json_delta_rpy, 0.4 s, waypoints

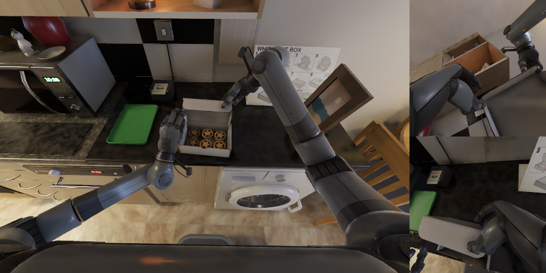R 595 -71 193, -40 64 -66, 81 -9 -57, 50, tips 17 13 124, 27 79 124, 6 80 124, -13 40 67. L 518 89 189, 97 -24 -7, -7 0 -100, 24, tips 17 -27 123, 25 -67 125, 6 -68 125, -13 -41 65. Base. Head 1 52. Camera 123 1 589, 61 1 -79, 1 -100 0

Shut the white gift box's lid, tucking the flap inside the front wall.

{"right": {"position": {"x": 1.0, "y": 0.0, "z": -1.8}, "rotation": {"roll": -0.1, "pitch": -0.1, "yaw": 0.0}, "grip": 0.37, "thumb": {"thumb_x": -0.1, "thumb_y": 5.9, "thumb_z": -0.5}, "index": {"index_x": -0.1, "index_y": 0.1, "index_z": 0.0}, "middle": {"middle_x": 0.0, "middle_y": 0.2, "middle_z": 0.0}, "ring": {"ring_x": -0.1, "ring_y": 0.0, "ring_z": -0.4}}, "left": {"position": {"x": -2.6, "y": 116.4, "z": 0.7}, "rotation": {"roll": 0.6, "pitch": 15.8, "yaw": -1.3}, "thumb": {"thumb_x": 0.1, "thumb_y": 1.0, "thumb_z": 0.0}, "index": {"index_x": 0.0, "index_y": 0.8, "index_z": 0.0}, "middle": {"middle_x": 0.0, "middle_y": 0.6, "middle_z": 0.2}, "ring": {"ring_x": -0.1, "ring_y": 0.2, "ring_z": 1.6}}}
